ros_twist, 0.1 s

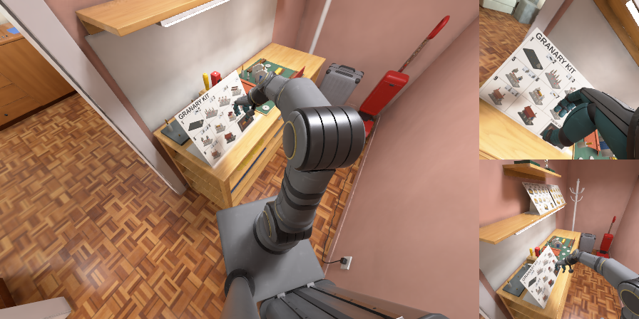R 499 -4 241, 3 0 -100, 86 50 2, 35, tips 12 15 105, 18 63 105, 4 63 105. Base. Head -15 58. Camera 6 138 716, 51 -14 -85, -26 -97 0

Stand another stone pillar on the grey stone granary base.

twist: {linear: {x: 0.000, y: 0.000, z: 0.000}, angular: {x: 0.00, y: 0.00, z: 0.00}}
gripper: {position: 0.035}
thumb: {thumb_x: 0.000, thumb_y: 0.000, thumb_z: 0.000}
index: {index_x: 0.000, index_y: 0.000, index_z: 0.000}
middle: {middle_x: 0.000, middle_y: 0.000, middle_z: 0.000}
cmd_vel: {linear: {x: 0.001, y: -0.017}, angular: {z: 0.03}}
head: {pan: 0.00, tilt: 0.00}
